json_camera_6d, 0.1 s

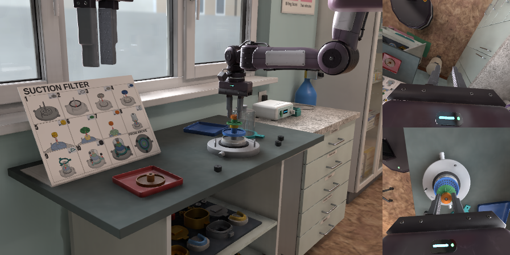R 154 -45 1392, -1 97 24, -85 -14 52, 26. L -123 -95 526, -1 97 25, -37 23 -90, 30. Base. Camera 438, 1 -97 -25
{"right": {"position": [0.154, -0.045, 1.392], "rotation": [-0.534, 0.202, -0.821, -0.846, -0.138, 0.516], "gripper": 0.026}, "left": {"position": [-0.123, -0.095, 0.526], "rotation": [0.930, 0.098, -0.354, -0.367, 0.230, -0.901], "gripper": 0.030}, "base": [0.000, 0.000, 0.000]}

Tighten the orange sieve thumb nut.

{"right": {"position": [0.157, -0.047, 1.394], "rotation": [-0.526, 0.204, -0.826, -0.850, -0.135, 0.508], "gripper": 0.040}, "left": {"position": [-0.123, -0.095, 0.526], "rotation": [0.930, 0.098, -0.354, -0.367, 0.229, -0.902], "gripper": 0.030}, "base": [0.000, 0.000, 0.000]}
